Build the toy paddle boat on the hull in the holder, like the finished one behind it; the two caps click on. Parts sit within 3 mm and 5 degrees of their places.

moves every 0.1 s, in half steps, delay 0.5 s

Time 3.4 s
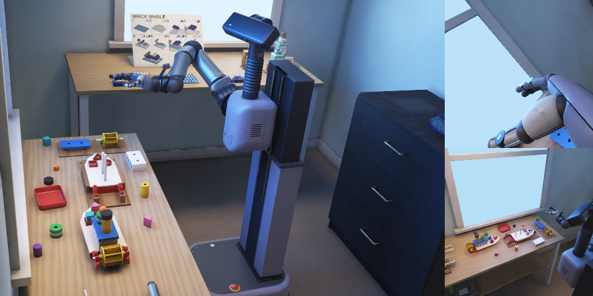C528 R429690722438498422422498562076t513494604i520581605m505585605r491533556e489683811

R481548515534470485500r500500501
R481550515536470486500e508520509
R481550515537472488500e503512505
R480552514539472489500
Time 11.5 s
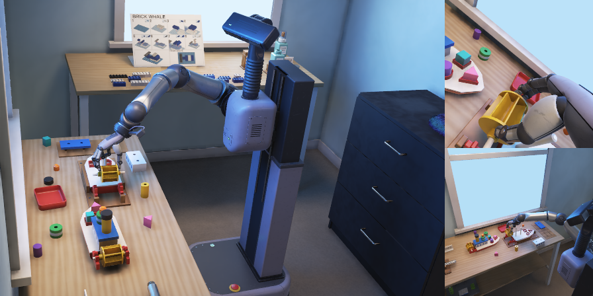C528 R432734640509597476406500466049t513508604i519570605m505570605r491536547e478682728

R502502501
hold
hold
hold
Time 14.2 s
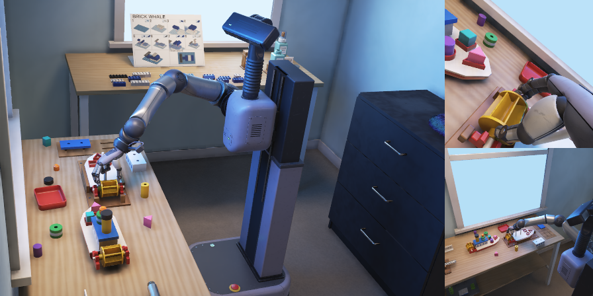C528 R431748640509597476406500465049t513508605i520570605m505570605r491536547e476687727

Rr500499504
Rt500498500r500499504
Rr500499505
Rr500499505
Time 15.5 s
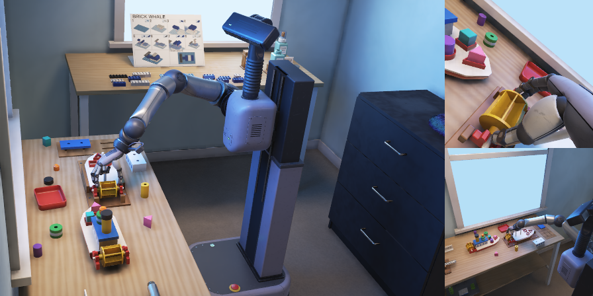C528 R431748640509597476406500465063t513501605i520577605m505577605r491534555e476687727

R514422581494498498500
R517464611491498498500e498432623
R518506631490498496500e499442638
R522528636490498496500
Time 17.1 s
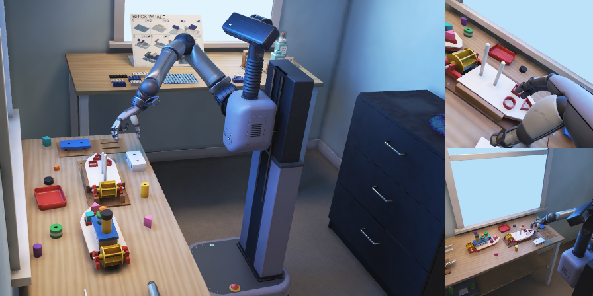C528 R439732696515591462407500463068t513499605i520579605m505580605r491534555e482669788

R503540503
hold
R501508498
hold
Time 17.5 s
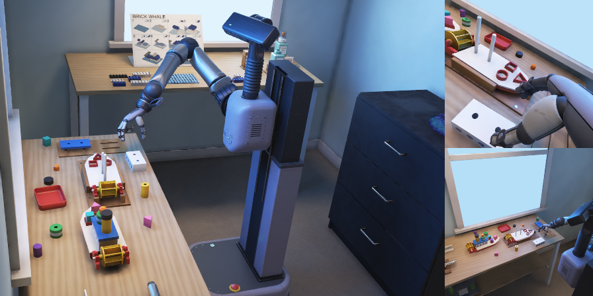C528 R442742712517589458407500462068t513499605i520579605m505580605r491534555e485678804

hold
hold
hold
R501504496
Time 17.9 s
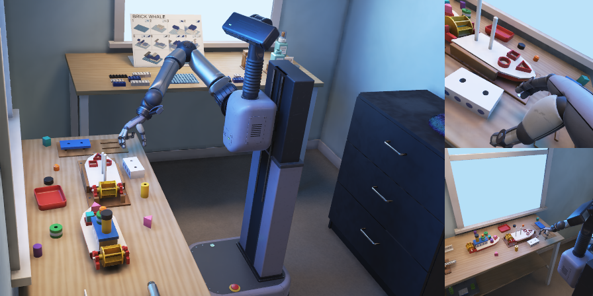C528 R443750714517589458408500462068t513499605i520579605m505580605r491534555e483682804

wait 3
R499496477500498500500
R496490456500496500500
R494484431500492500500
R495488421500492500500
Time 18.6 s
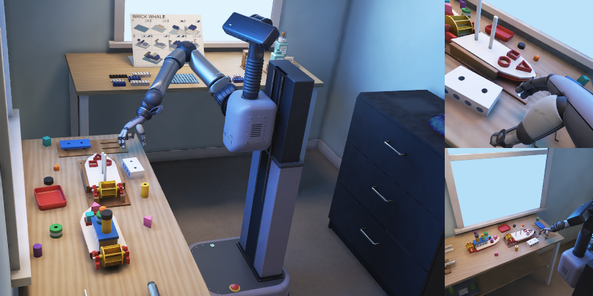C528 R442750713517589459408500462068t513499605i520579605m505580605r491534555e483682804

R497502434500492500500
R499516456
R499520480
hold
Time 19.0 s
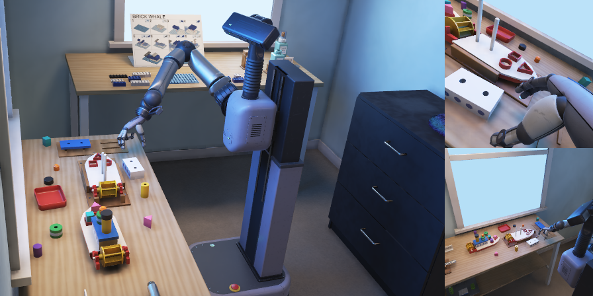C528 R442749711518589459408500461068t513499605i520579605m505580605r491534555e482680802

hold
hold
hold
R508518491
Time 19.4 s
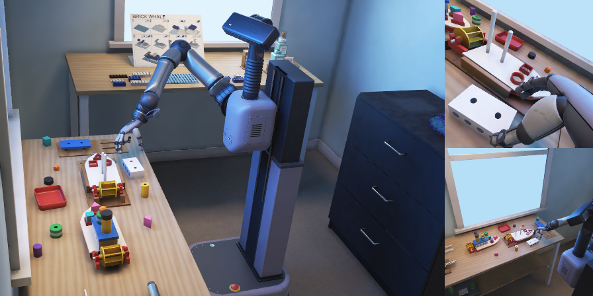C528 R441749700520589460410500457068t513499605i520579605m505580605r491534555e477677791

R512532484
R514544478t500508501i500496501m500496500
R513544479t500503500i500497500m500497500
R510540482t500504500i500496500m500495500
R509534484t500501499m500495500
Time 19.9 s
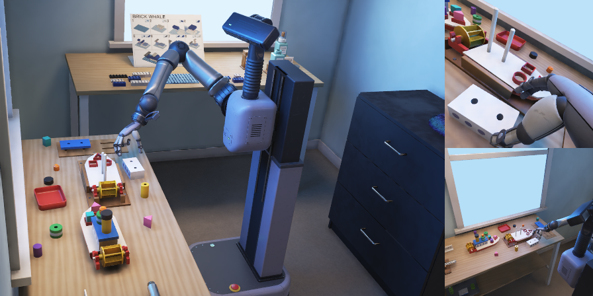C528 R441750699520589459410500457068t513499605i520579605m505580605r491534555e476678790

Rt500502500i500496500m500495500
R505512494t500503500i500496500m500495500
Rt500504500i500496500m500495500
Ri500496500m500495500
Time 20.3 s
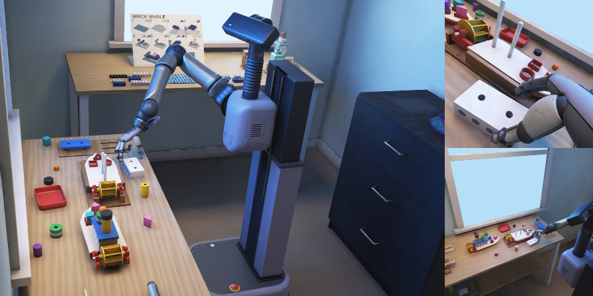C528 R443756697520589460410500457061t513503605i520577606m505577605r491534555e473682788

Rt500499500i500496500m500499500
R501502498i500496500
Rt500505500i500499500m500497500
Rt501519498i499494499m500491498r500500498
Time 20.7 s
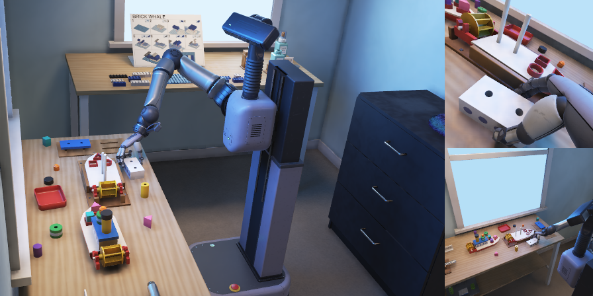C528 R443760695520589459410500457055t513505605i520573606m505572605r491534555e471686787

Rt502531495i499488499m500486497
Rt502533493i499485498m500484496r500500497
R501488496t502533492i499483497m499482495
R498464493r500500498
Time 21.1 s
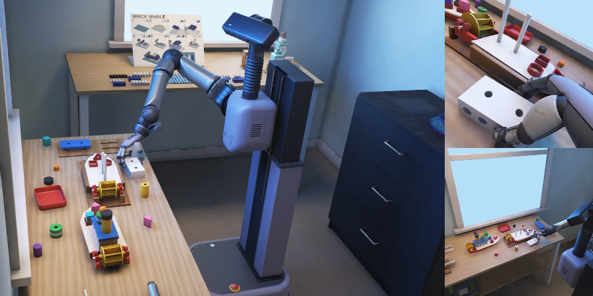C528 R443760695520589459410500457052t513504605i520569606m505570605r491534555e470686787

R493432486r500500498e525442487
R484402476500502500500r500500498e535424478
R478382467
R473372461499504502500r500501498
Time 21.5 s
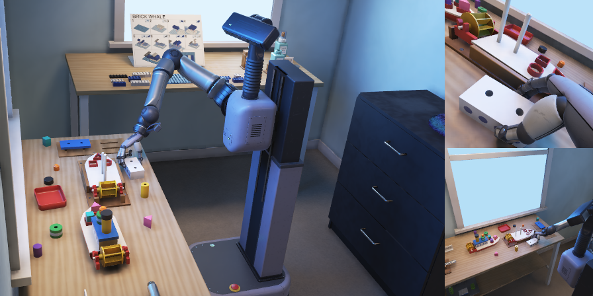C528 R443760695520589459410500457048t513508605i520569605m506569605r491534553e470686787

R470372452499504502500
R464378444500506500500
R453394429498508499500r500501498
R441418413498508499500
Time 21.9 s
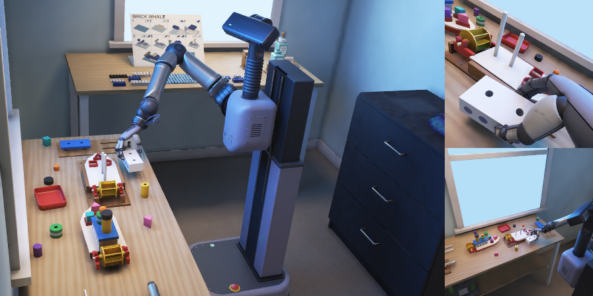C528 R442748692520589459410500457048t513508604i520568605m505568605r491534551e473679785

R436446404498510499500
R436472406500510500500
R448498425500508500500
R467522453
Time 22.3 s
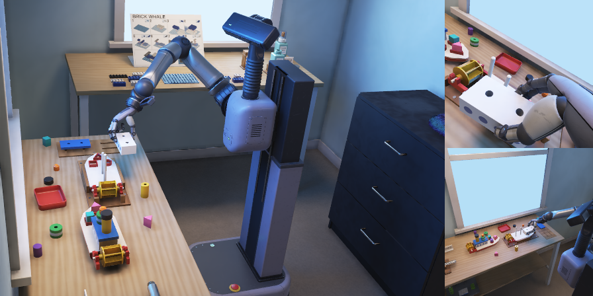C528 R436727685518589459408500460048t513508604i520568605m505568605r491535549e478671781

R486530477
R497522492
hold
hold
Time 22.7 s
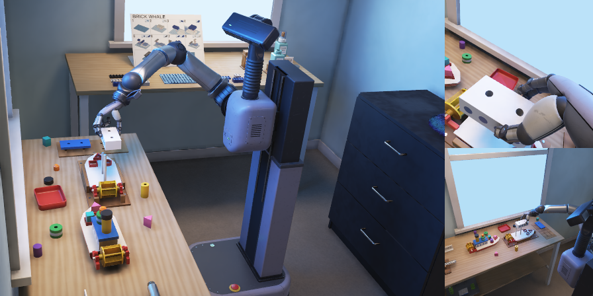C528 R425718670517589458406501465048t513508604i520568605m505568605r491535547e474672766

hold
hold
hold
hold
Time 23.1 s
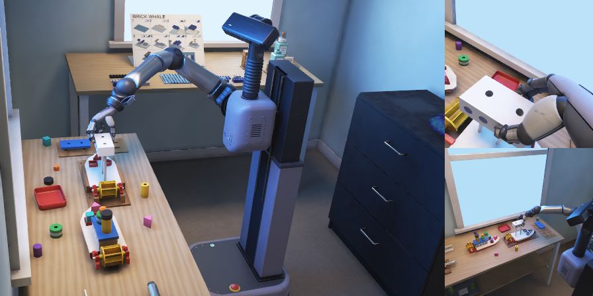C528 R422721665516589457406501466048t513508604i520568605m505568605r491535547e472675759

R502500501
Rt501533492r500501499
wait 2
R504506501500502500500
R504512501497502500500
R504518501
R503518500
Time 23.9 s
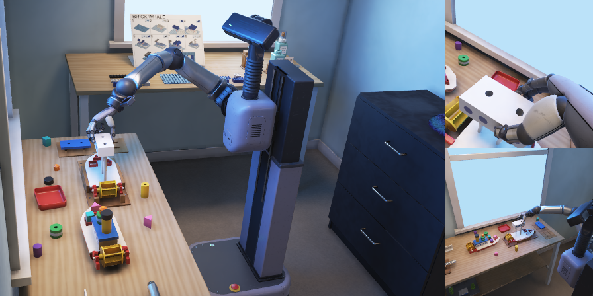C528 R422722665516589457406500466048t513508604i520568605m505568605r491536547e472675759

R503514500500500500500
hold
hold
hold
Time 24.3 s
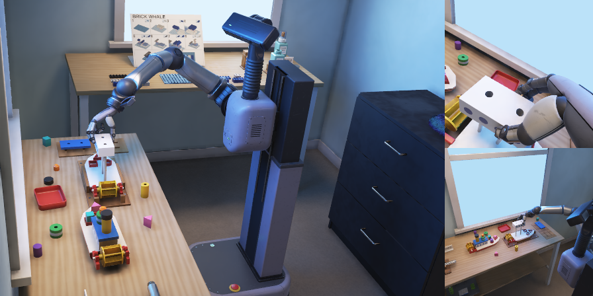C528 R422722666516589457406500467048t512508604i520568605m505568605r491536546e472675759

hold
R503506497501500498500
R503510497
R503514497501502498500
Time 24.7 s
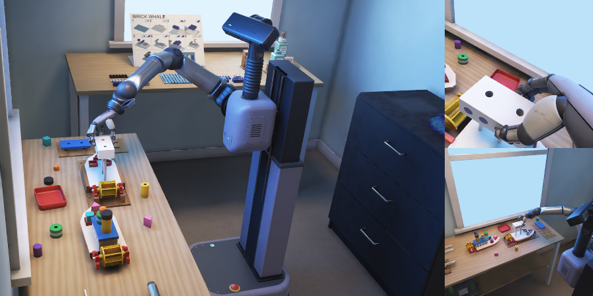C528 R422724666515589456406500467048t512508604i520568605m505568605r491536546e471676759

R501516498
R503516500
R503516500
R503514500
R503510500
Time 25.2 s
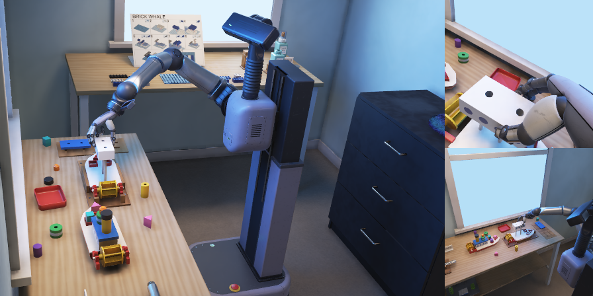C528 R422726665516589457406501467048t512508604i520568605m505568605r491536546e471676759

R503508500
R501508498
R501508498
R501506498
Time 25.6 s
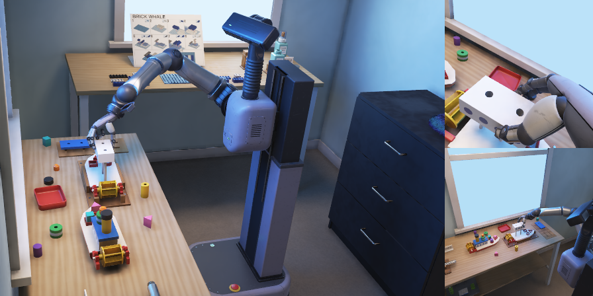C528 R422728665516589457405501467048t512508604i520568605m505568605r491536546e471676758

R503504500
hold
hold
hold
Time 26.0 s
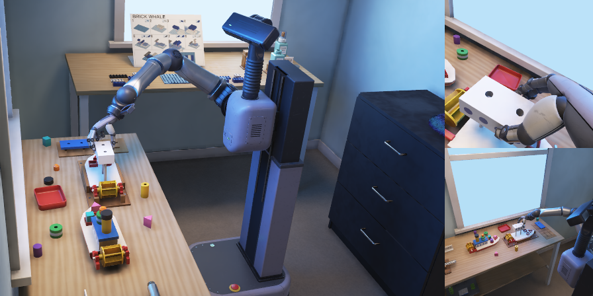C528 R422729665516589457405501468048t512508604i520568605m505568605r491536546e471677758

R503522500e500498494
R503546500e498504490
R503570500e495510485
R500578500e493516483
R500578500502498501500
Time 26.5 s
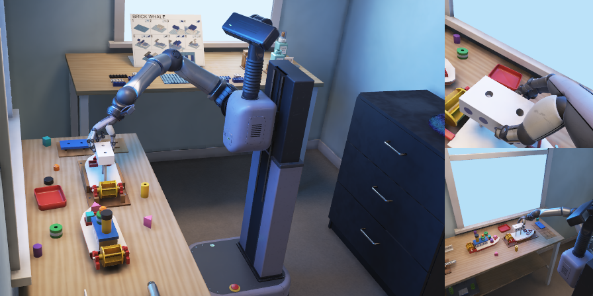C528 R422730665516589457405501467048t512508604i520568605m505568605r491536546e471677758

R502570501
R503554500
R503540500500500500500t502525496i499488499m500487497
Rt501509500i500496500m500495500
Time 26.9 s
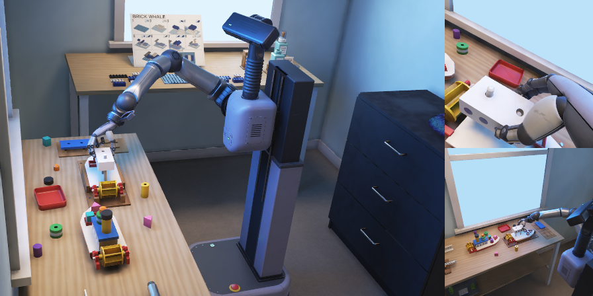C528 R422737665516589457405501468048t512508604i520568605m505568605r491536546e470678757

Rt500499500i500501500m500501500
Rt500498500i500502500m500502500
Rt500498500i500504500m500503500
Rt500497500i500504500m500504500
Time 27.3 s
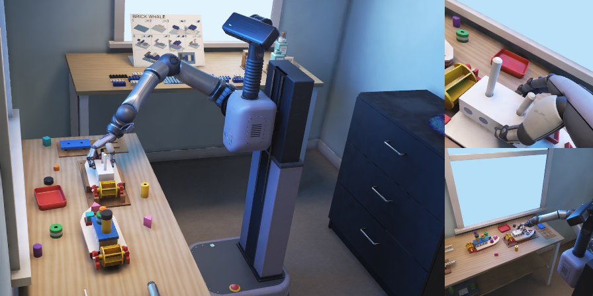C528 R422748665516589458406501467048t512508604i520568605m505568605r491536546e469681754

Rt500493500i500507500m500508500r500499504
Rt500496500i500505500m500505500r500497505
Rt500498500i500503500r500498506
Rt500501500r500499505
Rr500500504
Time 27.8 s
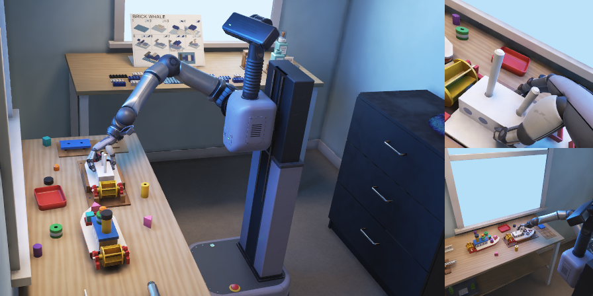C528 R422750665516589457406501467053t512505604i520571605m505571605r491536546e469681753

Rt500501500
hold
Rr500500501
hold
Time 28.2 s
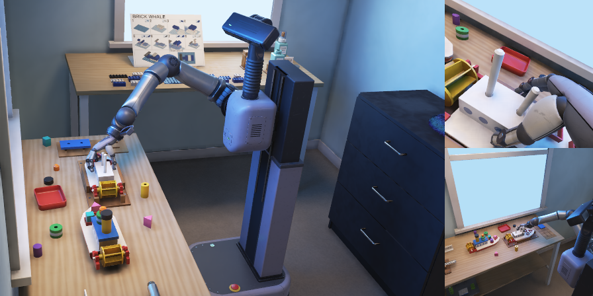C528 R422750665516589457406501467064t512500605i520577605m505577606r491534551e469681753

hold
R499482504
R492466515
R477454536
R463454558502500501500
R450454578
R445454587t500504500i500496500m500496500
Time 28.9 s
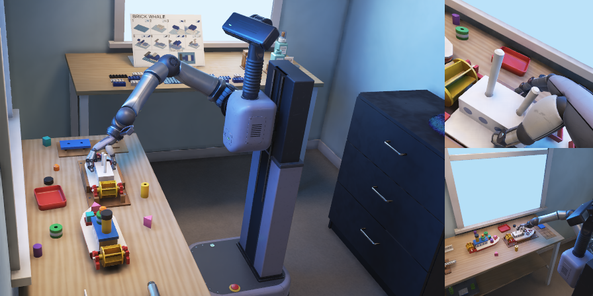C528 R422750666516589457406501467063t512501605i520577605m505577606r491534555e469681753

R442454590t500512500i500489500m500488500
R443456589502500501500i500489500
R447460581t500502500i500499500m500499500
R454464571t501512499i500494500m500495499r500500499
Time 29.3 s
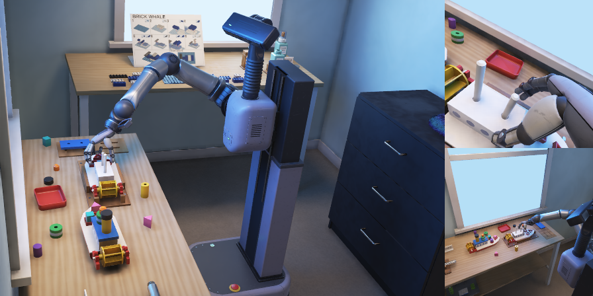C528 R419744670516589457406501467063t512501605i520577605m505577606r491534555e468681759

R465472555t501500500i500499500m500499500r501500500
R474480539t501512498i500492499m500491498r500500499
R486490522t500499500i500499500m500499500r500500501
hold
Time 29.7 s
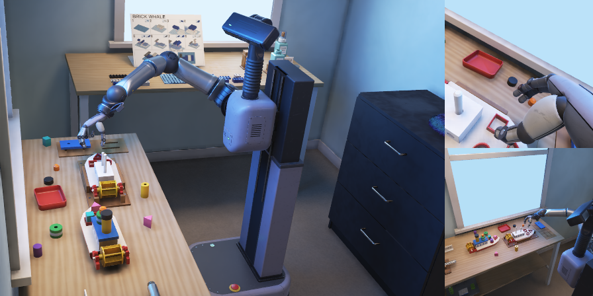C528 R409736685515589458406501467046t512509605i520568606m505568606r491534555e467684772

hold
hold
hold
B500501500
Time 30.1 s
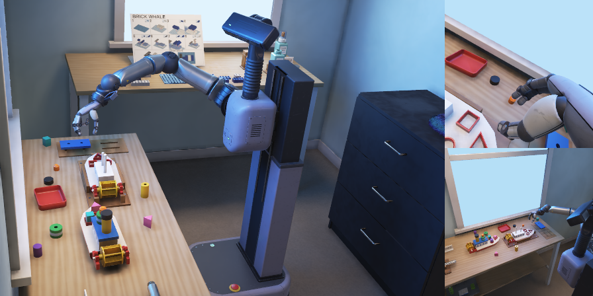C528 R402730695515590458406501467037t513515604i520565605m505565605r492534555e467687778

B501506500
B503513500
R504500495 B505520500
B507527500
B509534500
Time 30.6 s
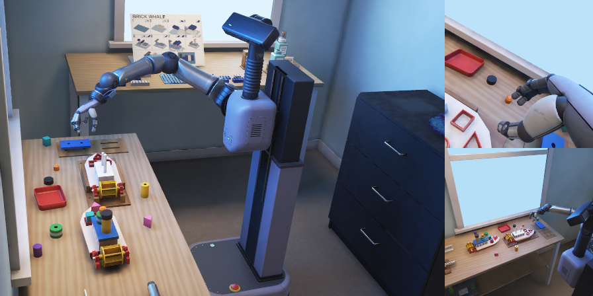C528 R401730697515590458406501467037t513515604i520564606m505564605r492534556e467687778

B510540500
B512546500
B513551500
B514556500
